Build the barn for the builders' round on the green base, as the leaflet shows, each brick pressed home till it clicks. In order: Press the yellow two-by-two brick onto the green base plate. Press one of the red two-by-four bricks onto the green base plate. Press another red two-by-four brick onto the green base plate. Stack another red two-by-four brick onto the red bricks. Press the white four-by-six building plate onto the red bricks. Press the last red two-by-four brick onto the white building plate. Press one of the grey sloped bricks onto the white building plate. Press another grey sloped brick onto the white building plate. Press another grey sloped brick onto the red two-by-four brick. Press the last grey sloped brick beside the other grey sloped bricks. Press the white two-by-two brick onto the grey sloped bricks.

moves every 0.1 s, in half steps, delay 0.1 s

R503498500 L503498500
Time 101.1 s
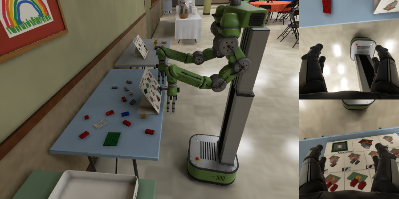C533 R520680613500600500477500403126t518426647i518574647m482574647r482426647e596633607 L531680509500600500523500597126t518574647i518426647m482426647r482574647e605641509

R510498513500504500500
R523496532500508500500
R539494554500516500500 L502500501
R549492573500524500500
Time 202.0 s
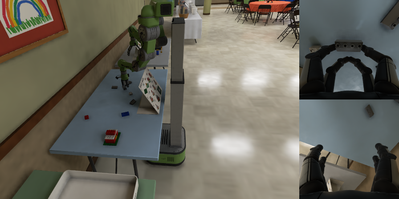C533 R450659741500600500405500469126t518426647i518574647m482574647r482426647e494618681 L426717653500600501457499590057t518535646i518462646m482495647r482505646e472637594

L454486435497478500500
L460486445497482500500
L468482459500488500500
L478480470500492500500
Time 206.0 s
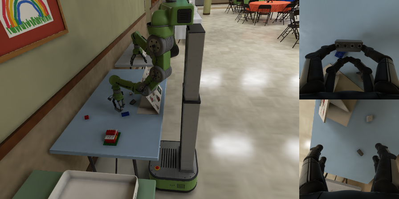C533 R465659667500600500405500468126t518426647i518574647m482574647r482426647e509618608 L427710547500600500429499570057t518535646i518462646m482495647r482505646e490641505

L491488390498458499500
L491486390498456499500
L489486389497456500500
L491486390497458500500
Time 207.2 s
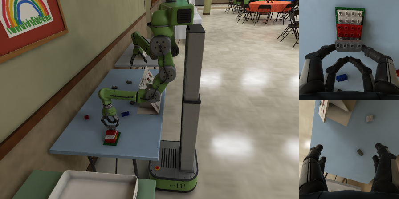C533 R465659667500600500405500468126t518426647i518574647m482574647r482426647e509618608 L422705493500600501400500509057t518535646i518462646m482495647r482505646e499643489

hold
hold
L501504498
L500508500500502500500
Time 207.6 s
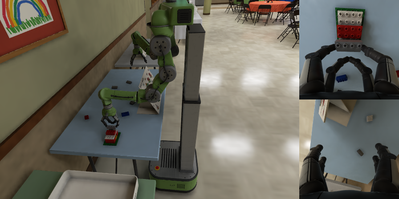C533 R465659667500600500405500468126t518426647i518574647m482574647r482426647e509618608 L422706493500600500400500509057t518535646i518462646m482495647r482505646e499643489

L502514501
L503518500500502500500
L501516496
L501514496
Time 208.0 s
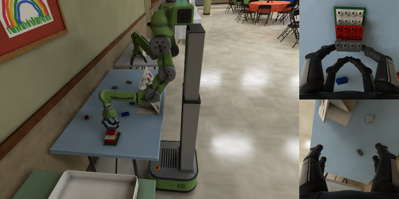C533 R465659667500600500405500468126t518426647i518574647m482574647r482426647e509618608 L422709493500600500401500511057t518535646i518462646m482495647r482505646e499644489

L501512496
L501508498
L503508500
L503510500
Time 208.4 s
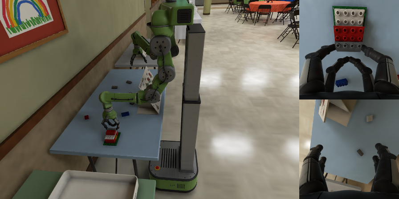C533 R465659667500600500405500468126t518426647i518574647m482574647r482426647e509618608 L422712493500600500401500510057t518535646i518462646m482495647r482505646e499644489

L504514498
L507520498
L510526497
L510530497
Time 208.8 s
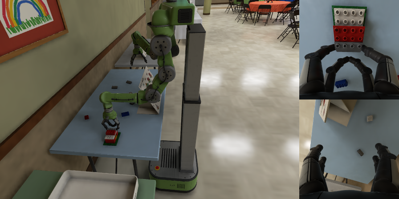C533 R465659667500600500405500468126t518426647i518574647m482574647r482426647e509618608 L422713493499600499401499510057t518535646i518462646m482495647r482505646e499644489

L510528497
L510524497
L507512498
L504502498
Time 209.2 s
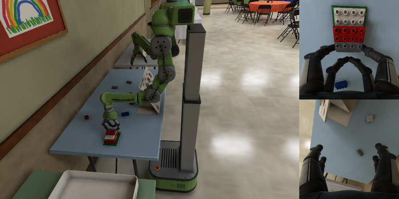C533 R465659667500600500405500468126t518426647i518574647m482574647r482426647e509618608 L422713493499600499401499510057t518535646i518462645m482495647r482505646e499644489

L504500498
hold
L504502498
hold
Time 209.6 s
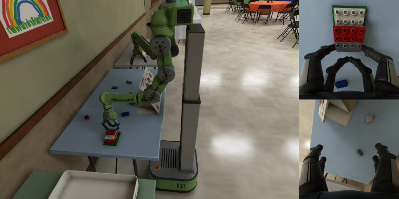C533 R465659667500600500405500468126t518426647i518574647m482574647r482426647e509618608 L422713493500600500401500510057t518535646i518462645m482495647r482505646e499644489

Lt500497500i500515498m500516491r500484492
Lt500522499i500486500m500497500r500503500
Lt500524499m500497500
Lt500524498
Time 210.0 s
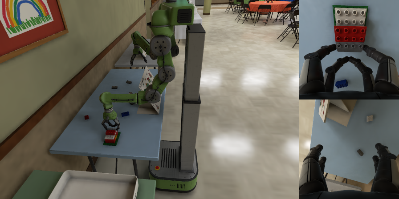C533 R465659667500600500405500468126t518426647i518574647m482574647r482426647e509618608 L422713493500600500401500510073t518547646i518458646m482493647r482507647e499644489

Lt500502500i500492500
Lt500492501i500499500
Lt500489502i500502501
hold
